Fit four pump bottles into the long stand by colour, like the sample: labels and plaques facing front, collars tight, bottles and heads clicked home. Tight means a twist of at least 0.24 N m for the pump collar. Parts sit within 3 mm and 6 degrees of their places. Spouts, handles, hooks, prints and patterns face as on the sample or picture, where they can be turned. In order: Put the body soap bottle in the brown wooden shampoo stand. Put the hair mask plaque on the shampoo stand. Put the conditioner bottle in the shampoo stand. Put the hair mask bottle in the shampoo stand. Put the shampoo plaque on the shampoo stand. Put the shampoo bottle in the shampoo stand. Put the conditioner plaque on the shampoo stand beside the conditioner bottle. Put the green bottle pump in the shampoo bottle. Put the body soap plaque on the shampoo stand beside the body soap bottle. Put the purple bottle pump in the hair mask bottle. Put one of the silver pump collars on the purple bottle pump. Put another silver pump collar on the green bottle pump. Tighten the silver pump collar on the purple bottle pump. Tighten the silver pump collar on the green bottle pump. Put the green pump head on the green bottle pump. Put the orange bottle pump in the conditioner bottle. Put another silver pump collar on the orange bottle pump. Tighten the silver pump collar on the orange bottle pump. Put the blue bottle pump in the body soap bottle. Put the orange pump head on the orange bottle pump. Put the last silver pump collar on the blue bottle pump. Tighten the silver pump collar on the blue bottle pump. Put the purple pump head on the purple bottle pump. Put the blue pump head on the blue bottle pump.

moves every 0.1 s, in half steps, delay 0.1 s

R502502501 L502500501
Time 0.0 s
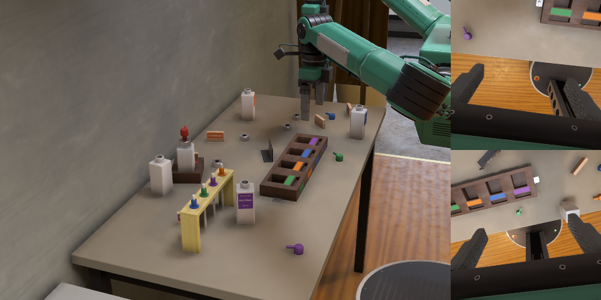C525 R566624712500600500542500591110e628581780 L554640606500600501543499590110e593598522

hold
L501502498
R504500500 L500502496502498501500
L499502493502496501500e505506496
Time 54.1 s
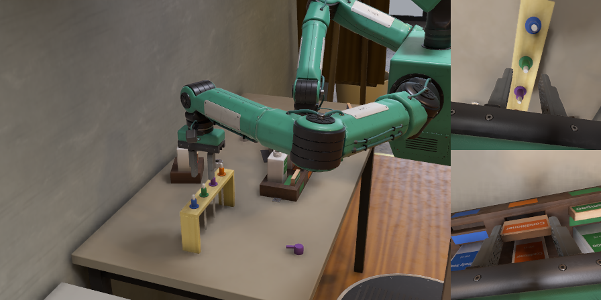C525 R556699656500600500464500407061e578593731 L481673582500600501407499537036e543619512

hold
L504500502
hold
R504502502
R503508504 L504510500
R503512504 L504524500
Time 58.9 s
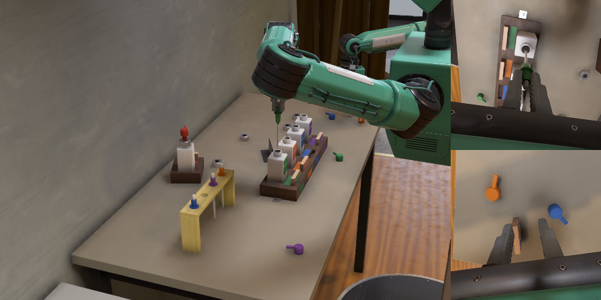C525 R613699781500600499400500494034e706636788 L534652639500600501407500537011e527594546

R518516537503510499500
R509508516
R504502505
hold
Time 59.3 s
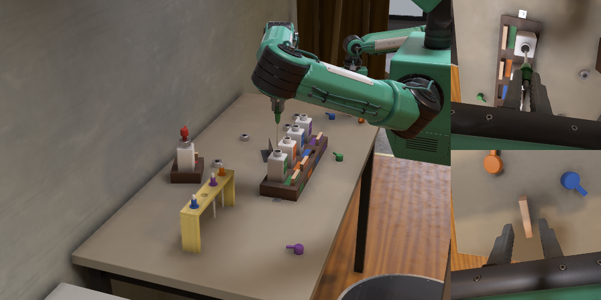C525 R616702788500600500400500500034e708637787 L534652639500600501407500537011e527594546

hold
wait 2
R499502497 L500502496
L501502494
hold
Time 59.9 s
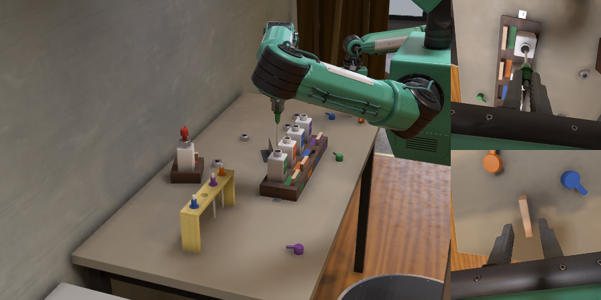C525 R616702788501600501400501500034e708637787 L534652639500600501407500537011e527594546

R501500498
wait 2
R501508498 L502510501
R500518500 L504520502
R500532500 L502530501
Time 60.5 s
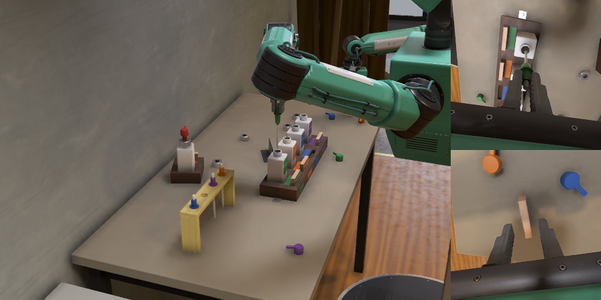C525 R616702788501600501400501500034e708637787 L534653639500600501407500537011e527594546

R501540498 L503536499
R503534499 L501548498
R503520499502500501466 L501558498e489518503
R501512498 L501564498e488520505
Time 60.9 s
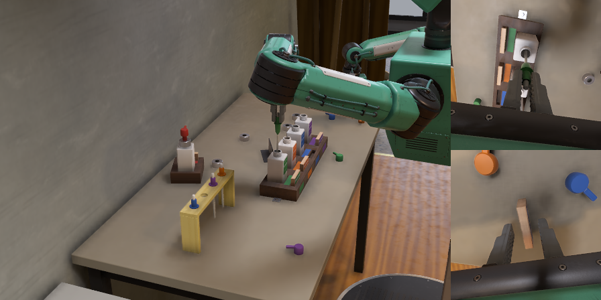C525 R616710788500600501400500500034e707636788 L534663639500600501407500537011e524598547

L503566499e488522505
L503560499e489524508
L501550498e491520504
L501542498e492516502
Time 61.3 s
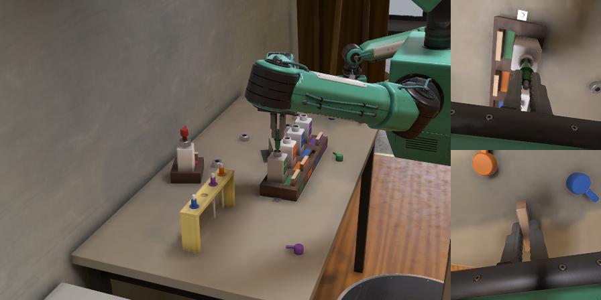C525 R616710788500600501400500500010e707636788 L534674639500600501407500537011e522602548

L501532498
L501524498
L501518498
L501514498
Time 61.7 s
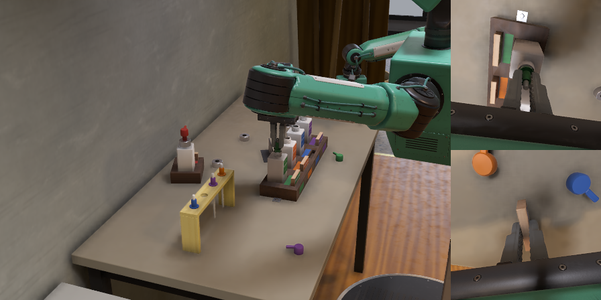C525 R616710788500600501400500500010e707636788 L534681639500600501407500537011e521605549

L503512499
L503508499
hold
hold
R501490498 L501504498500500500519
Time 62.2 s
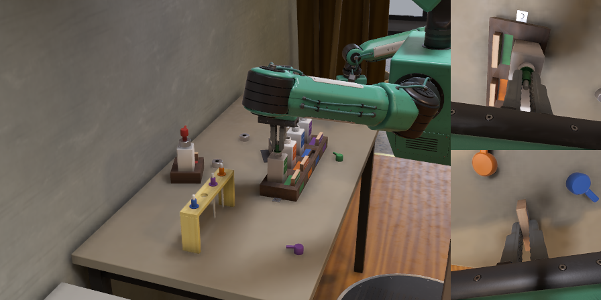C525 R616710788500600501400500500010e707636788 L534682639500600501407500537011e520606550

R498472495500498500500
R491440479500486500500 L501502498
R483414461500472500500 L501498498
R473398440500456500500 L501494498
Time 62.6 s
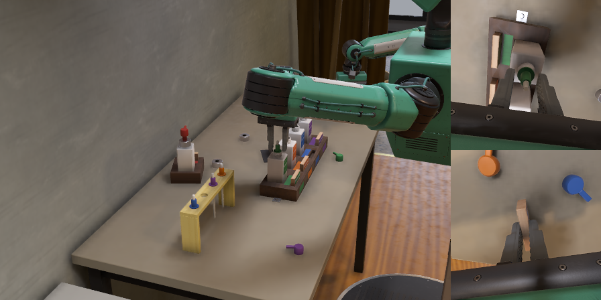C525 R615704786500600501400500496010e707636788 L534682639500600501407500537030e520606550

R467396423498446499500 L501486498
R460402410498436499500 L501472498
R455410403500430500500 L499458497
R452426392500422500500e405436524 L493448492
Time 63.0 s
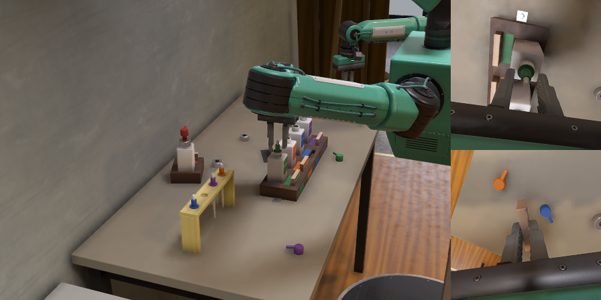C525 R608682772500600501408500460010e698631791 L534679639500600501407500537030e521605549

R449446384498416499500e394428520 L484446482
R446470382498414499500e381430513 L473458470
R443490378497412501500e370438505 L462472461
R444500376497412501500e361440493 L449490452
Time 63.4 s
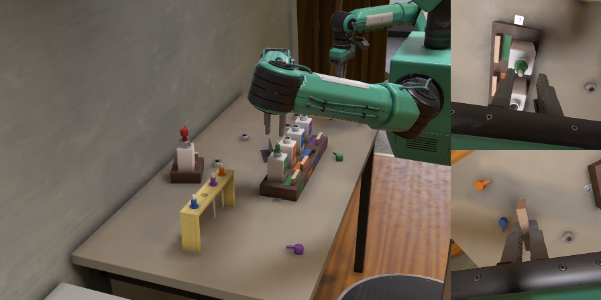C525 R597670748500600501447501415010e676617796 L531668636500600501407500537030e524602544

R444504376499412502500e355446483 L441504441500500500505
R443504378499412502500e351456469 L435512435
R443502378497412501500e350464457 L433514434
R441502377497412501500e350472446 L433516434
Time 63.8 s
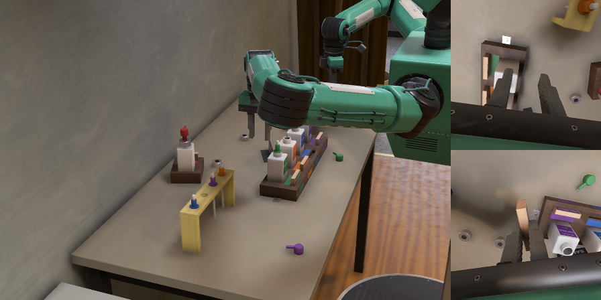C525 R584670720500600501517501402010e638603790 L516668623500600501407500537035e530608529

R443506378497412501500e356484438 L432516436
R445518379497412501500e360498426 L433514434
R445536384499416502500e367514423 L432512436
R452566399499426502500e381536426 L436510438
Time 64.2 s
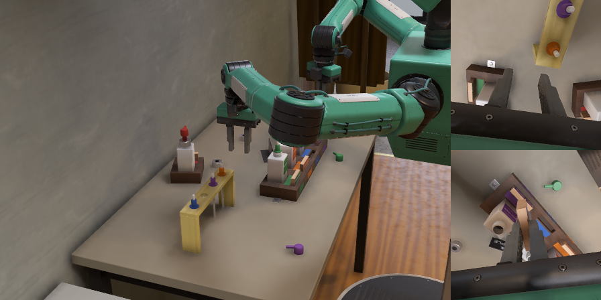C525 R573671698500600500567500426010e615601779 L504671611500600501407500537035e534612523

R463592421497444501500e405556440 L444510444
R478602452497464501500e435562460 L454508455
R487596477499482502500e461552479 L464506467
R497572494499494502500 L476502478
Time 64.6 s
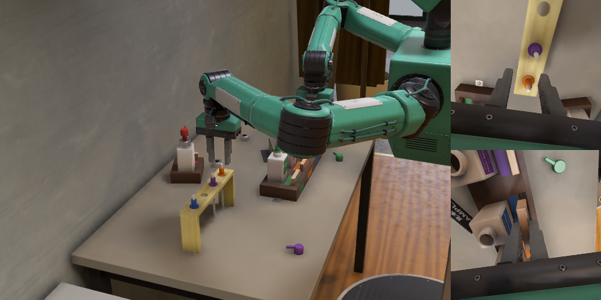C525 R565687680500600500592500461010e594610766 L491673599500600501407499537035e537615518

R500546500 L487500486
R502520501499500502500 L497500494
R502508501
hold
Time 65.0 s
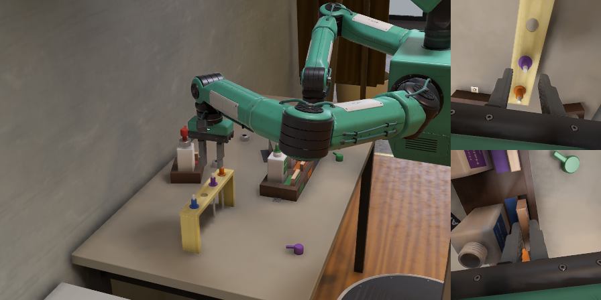C525 R564697679499600499593500464010e591616765 L487673596500600501407499537035e538616517

hold
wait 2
L503500504
R504502502
hold
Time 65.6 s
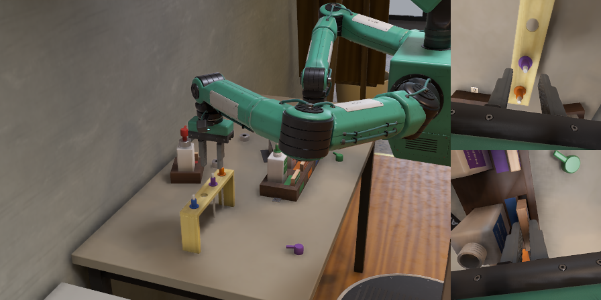C525 R564698679499600499593500464010e591616765 L487673596500600501407499537035e538616518

hold
hold
R502506501 L504510500
R504512502 L504524500
R502516501 L504544500
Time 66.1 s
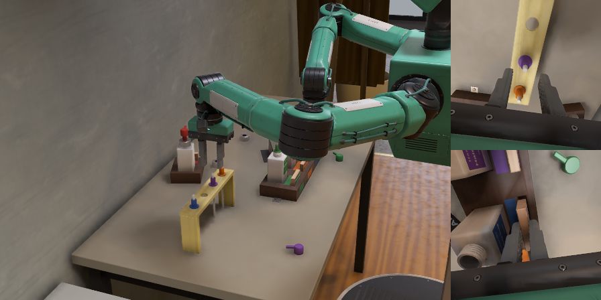C525 R565698679499600499593500464010e591616765 L487674596500600501407499537035e538616518

R502514501500498500500 L502556501e496504503
R502514501 L502550501e496502503
R503514499 L502532501500500500465e495504504
R503514499 L503516499
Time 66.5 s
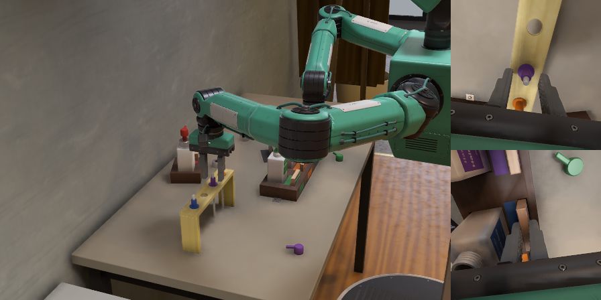C525 R565701680500600499594500465010e591618765 L487684597500600501407499537035e537618518

R502514501
R502512501 L502502501
R503510499
R503508499
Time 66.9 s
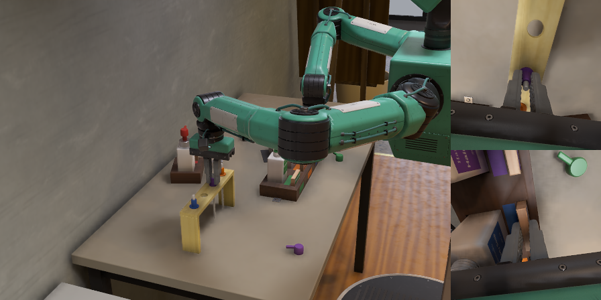C525 R565703680500600499594500465010e590620765 L487686596500600501407499537011e537619518

hold
R502502501
hold
R502502501500500500513 L502500501
L502488501
L503470499
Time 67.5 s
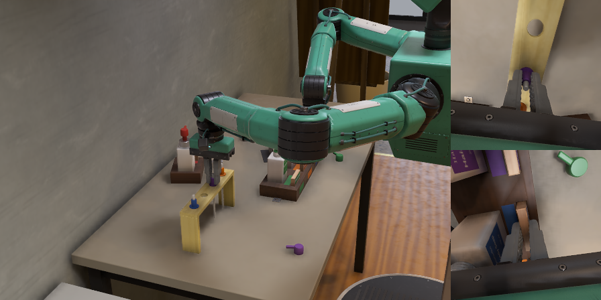C525 R565704680500600499594500465016e590620765 L487686596500600501407499537011e537619518

L503442499
L504416500
R502490501 L504392502
R502478501 L504378502e501460510
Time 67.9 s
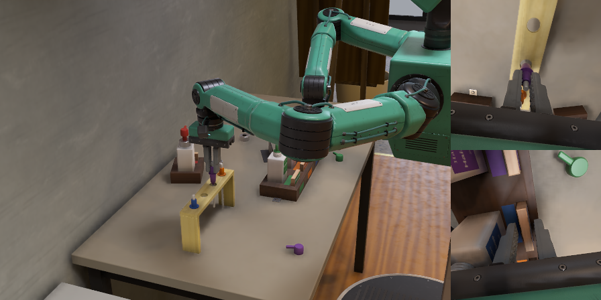C525 R565704680500600499594500465023e590620765 L487674596500600501407499537011e538616518

R502454501 L508374511e498454517
R504434502 L517382523e495452522
R502410505 L533404548
R501402514 L547430569
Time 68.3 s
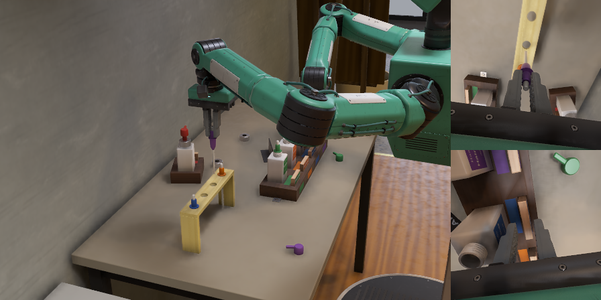C525 R565695680500600499594500465023e592615765 L488649599500600501407499537011e538608520

R502410535500496500500 L561462590
R502428556500490500500 L567484602e474460556
R499452581500488500500 L572496610e474458565
R500474600500486500500e581498560 L574500611e473460572
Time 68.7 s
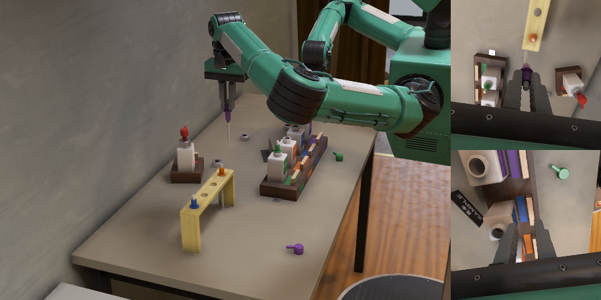C525 R564676687500600499595500468023e601606771 L500639616500600501407499537011e533599530

R501492612500484500500e587512561 L573502608e473462579
R499498615500482500534e588520557 L572500610e476460587
R498506617502482501500e584526550 L572502610e479462593
R500510618502482501500e581526544 L572502610e482464600
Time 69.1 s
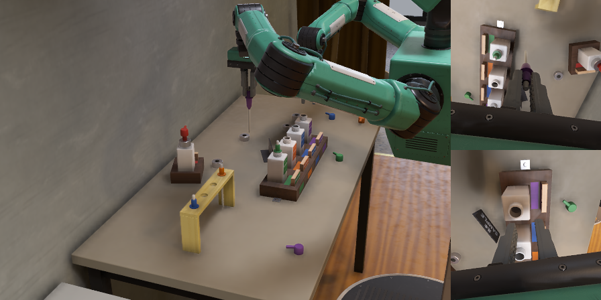C525 R564672709500600499598500479035e619608784 L515639639500600500407500537011e528590547

R501522616500482500500e578530537 L572502610e487466604
R500536614501482498500e568534530 L573502608e492468607
R499550611503482499500e561538526 L573508608e495474613
R498562608502482501500e555538521 L572514610e501478616
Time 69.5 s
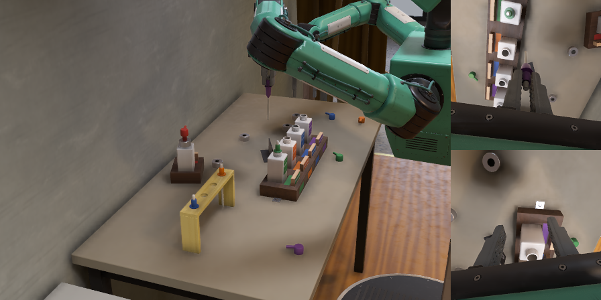C525 R564677734500600499600500492057e636614792 L530639662500600500407500537011e525583569

R499572602502484501500e546538516 L572524610e506486619
R499576598502486501500e537534511 L572530607e510492619
R498574597502486501500 L570538606e516500622
R498570597502484501500 L567540602e520506618
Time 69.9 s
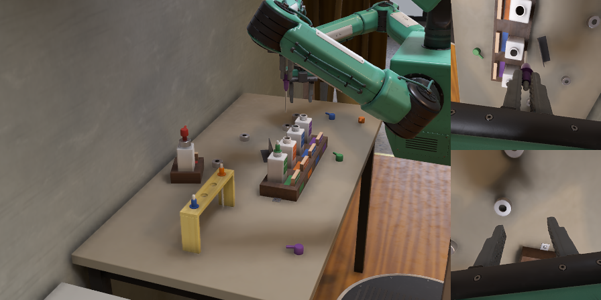C525 R563691756500600500600500504057e646622796 L546643685501600500407501537011e526579595

R500562589502486501500 L561538592e522510605
R500550575500488500500 L552528576e523512588
R500532550502492501500 L534518550e516510554
R501518528502496501500 L520510527e511506531
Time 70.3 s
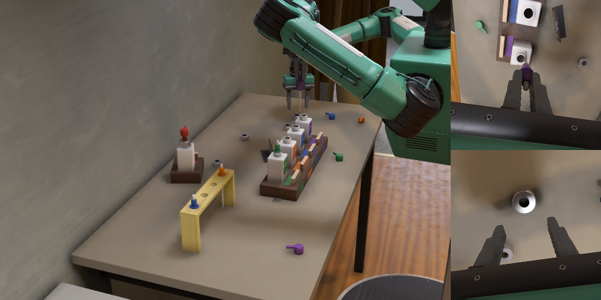C525 R563705777501600500599499515057e651628797 L560651706501600500407501537011e532581620

R499506511 L509504509
L503502499
hold
hold
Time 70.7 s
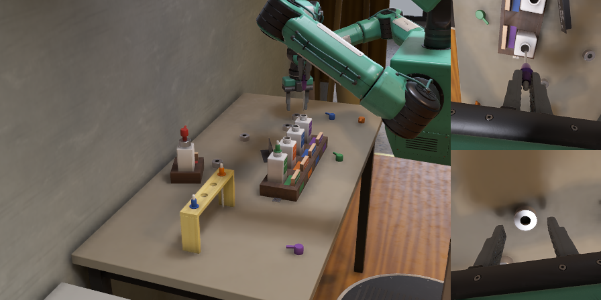C525 R563707779500600500599500516057e651628797 L561652709501600500407501537011e533581621

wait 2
R500500496 L500500496
L499502493
R500500496
hold
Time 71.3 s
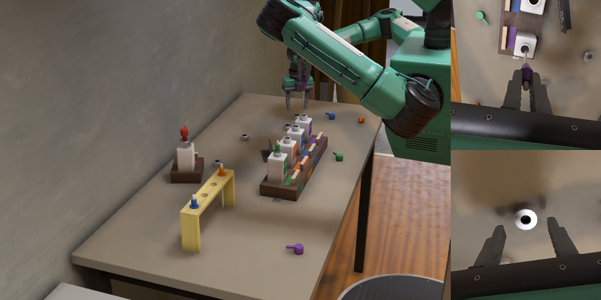C525 R563707779500600501599500516057e651628797 L561652708501600500407501537011e533581621

hold
R501508498 L503510499
R503518499 L504520500
R503534499 L504530500
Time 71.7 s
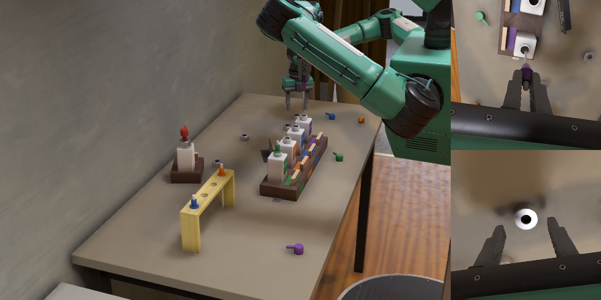C525 R563707779500600501599500516057e651629797 L561653708501600500407501537011e532582621

R501542498 L503536499
R501536498 L501548498
R501522498500500500460 L500558496
R501512498500500500460 L502564496
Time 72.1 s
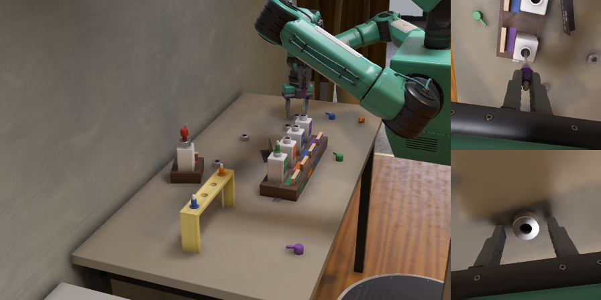C525 R563715779500600500599500516057e650632797 L562662709501600500407501537011e531586623

R499506497500500500460 L501564498
R501502498500500500465 L501560498e493522512
R501502498 L501552498e495518509
L501540498e496516507
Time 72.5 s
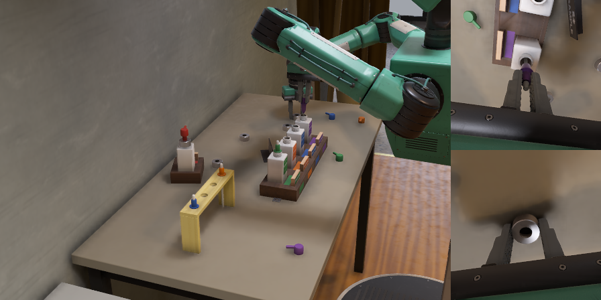C525 R563716779500600500599500516035e649632797 L562673709501600500407501537011e529591626

L502532496e495514504
L501522498e496510503
L501518498e498508504
L501516498
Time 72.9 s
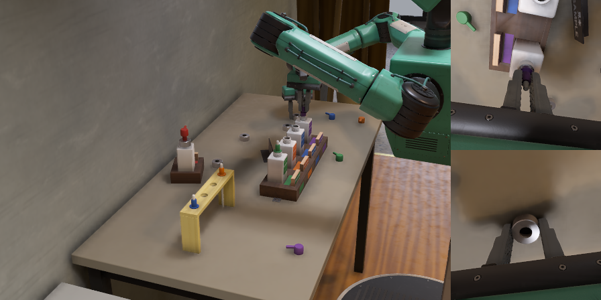C525 R563716779500600500599500516035e649632797 L562680709501600500407501537011e529593627

L501512498
hold
hold
R501494498 L501502498500500500519
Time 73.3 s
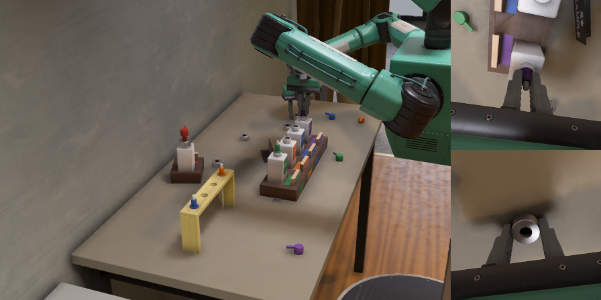C525 R563716779500600500599500516035e649632797 L562682709501600500407501537011e529595628

R502482496
R501462494502498501500
R500442487502494501500 L502498496
R499424472500488500500e503470499 L502488496
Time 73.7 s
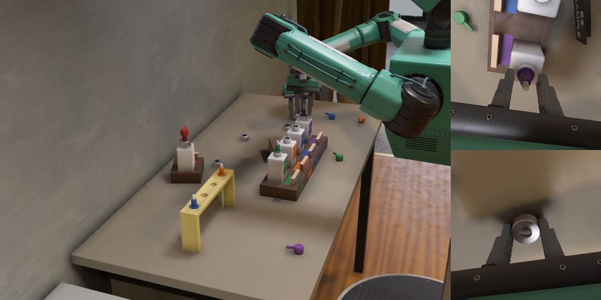C525 R563710778500600501599500517035e651630797 L562683709501600500407501537030e529595628

R499412456498482499500e496466498 L499474497
R500410441500476500500e493462496 L494450494
R500414429500472500500 L486430492
R499418422500468500500 L467430485
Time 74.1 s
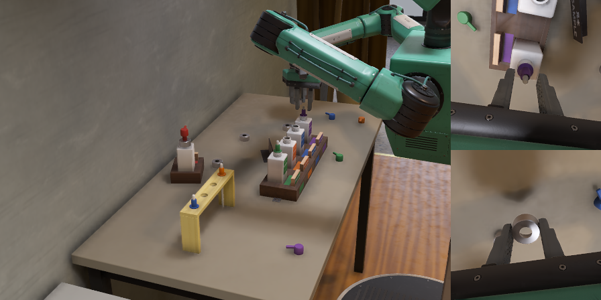C525 R562694771500600500596500528035e651624797 L561677708501600500407501537030e529592626

R496418418500466500500 L444444477
R497424417501466498500 L418476467
R498428415499466497500 L398508458500500500527
R497434410498462499500 L389536453
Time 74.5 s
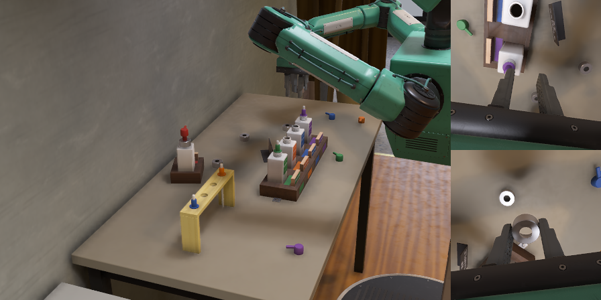C525 R562677754500600501586500550035e645617795 L550665704501600501407501537030e526589617

R498444403498460499500e450462480 L390554456e469536449
R498462399500458500500e441464475 L395568459
R499482397500458500500e436478475 L401576460
R499504397500458500500e431488472 L403586461
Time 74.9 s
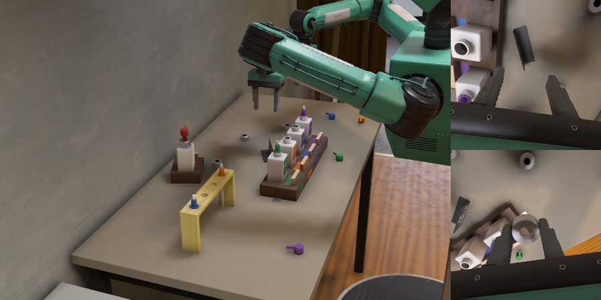C525 R561665735500600501568500573035e635610791 L527675696501600501407501537057e519597606

R499520402498460499500e431498472 L405588462
R499530418498466499500e439504474 L405584462
R500532434497472501500 L405578462
R501526457499482502500 L412566466
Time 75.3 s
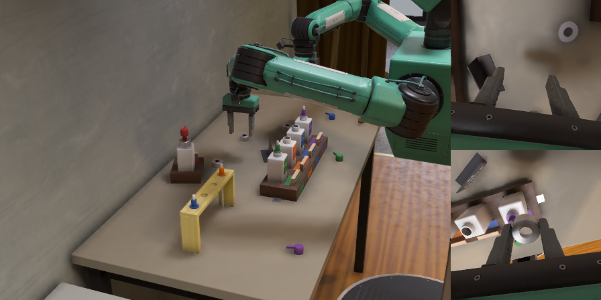C525 R560668714500600500545499589035e620609785 L506693688501600501407501537057e514609600

R501516473500488500500 L421554469
R502508488 L446536478
L468522487
L488510496
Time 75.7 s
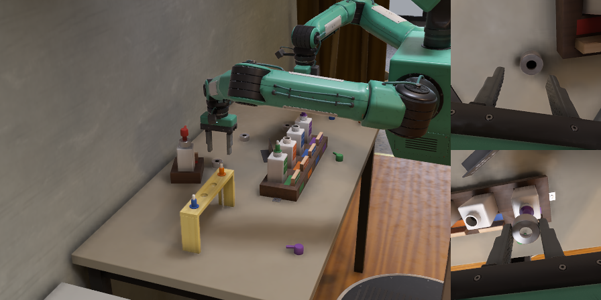C525 R560672708500600500535500594035e615610782 L489705682501600501407501537057e512618597

hold
hold
hold
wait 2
R502502501 L502500501
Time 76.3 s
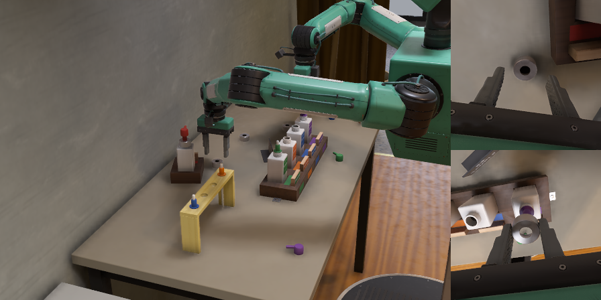C525 R560672708500600500535500594035e615610782 L487706682501600501407500537057e512619597

L504500502
hold
R503502499
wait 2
R503508499 L501508498
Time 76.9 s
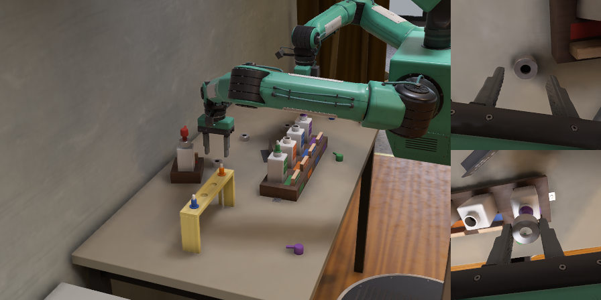C525 R560672708500600500536500593035e615610783 L488706682501600501407500537057e512619598

R503516499 L501520498
R503524499 L503534499
R500528500 L503542499
R501530498 L503534499
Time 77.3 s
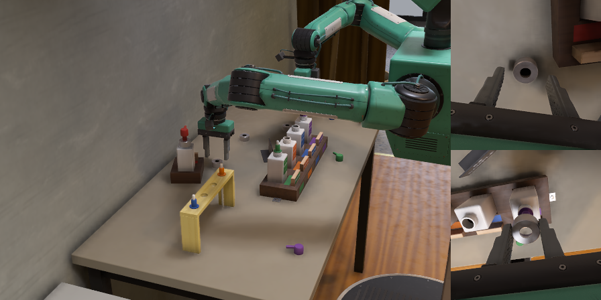C525 R561675708500600500535500593035e615613783 L488711682501600501407500537057e512622599

R503528499 L501522498500500500460
R503524499501500503500 L501510498500500500460
R503520499 L501506498500500500460
R501518498 L500502500500500500465
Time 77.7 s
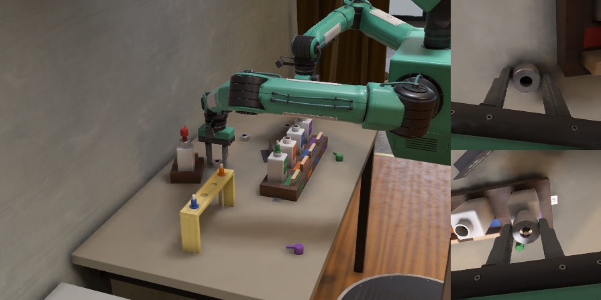C525 R561681708500600500535500594035e615615783 L488715682501600501407501537035e512624599

R501516498
R500514500
R501512498
R501512498e498498499
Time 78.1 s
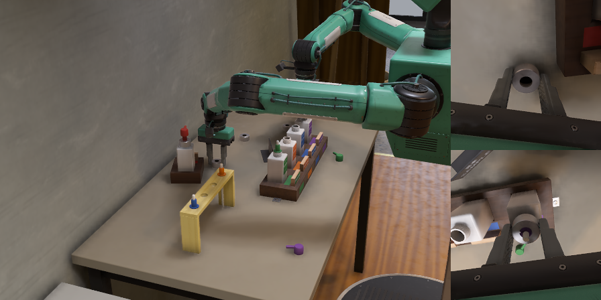C525 R561684708500600500535500593035e614617783 L488715682501600501407501537035e512624599

R503512499
hold
hold
hold
R503512499500526500500 L501494498
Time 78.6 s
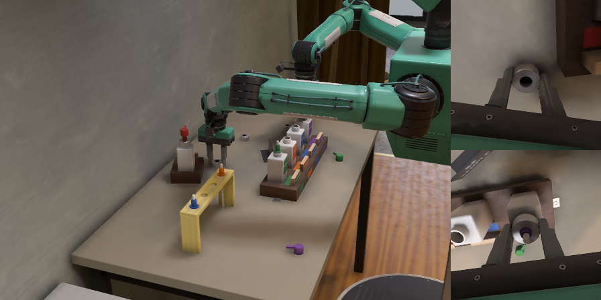C525 R560684708499600500535500594035e614616783 L488715682501600501407501537035e512624599

R503512499498556499500 L503484499
R503512499498584499500 L504464497502496501500
R503512499500604500500e500496500 L508446493502492501500
R503510499500614500500e499492497 L518426484500482500500e504446475
